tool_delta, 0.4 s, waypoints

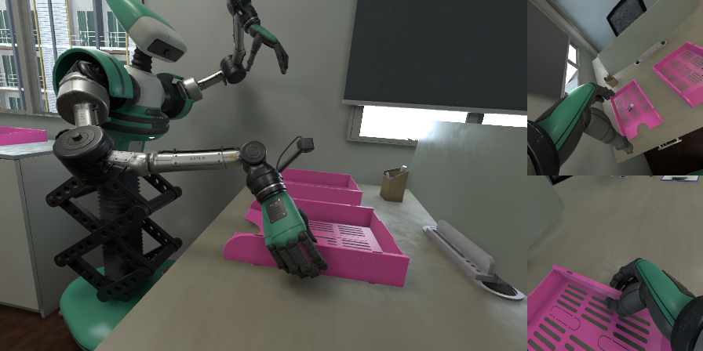R 117 249 415, 63 77 12, -4 18 -98, 23, tips 15 25 124, 21 63 125, 4 64 125, -13 63 121, -28 61 109. L -3 -141 898, 0 100 0, -98 0 17, 96, tips 15 12 123, 21 -106 124, 4 -106 125, -13 -107 122, -28 -104 102. Camera 287, 2 24 97, 100 -7 0

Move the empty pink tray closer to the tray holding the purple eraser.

R510497488501500501518t500491500i500514500m500514500r500515501l500518500 L500500499
